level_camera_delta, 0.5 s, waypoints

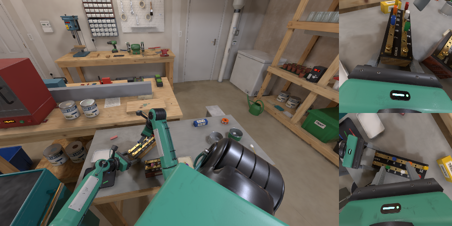R -157 596 547, -47 88 10, 21 0 98, 59. L -219 699 483, 53 50 69, 79 1 -61, 75. Camera 726, 0 60 80, 100 0 0

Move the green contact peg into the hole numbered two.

R524504539500456501536 L500500501501500501480
